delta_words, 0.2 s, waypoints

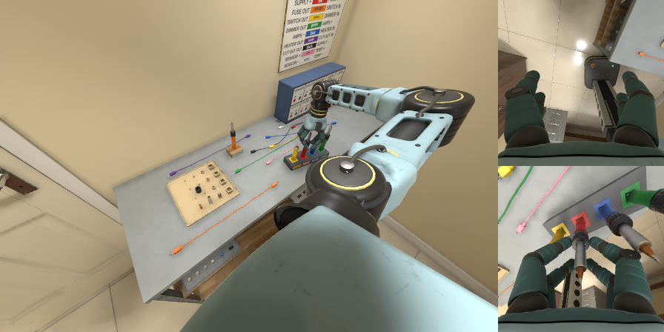R 260 485 541, 0 99 -10, 100 0 -5, 23, tips 19 -20 131, 19 19 131, -19 13 130, -19 -14 130. L -433 292 -79, 0 100 0, 62 0 78, 112, tips 19 66 131, 19 -66 131, -19 -66 131, -19 66 131. Base. Head -52 50. Camera 619, 0 76 65, 100 0 0

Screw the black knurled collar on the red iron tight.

R left 1 cw 3 close 5t500504499i500493498m500494499r500506499 L right 0 B500500500 E501500
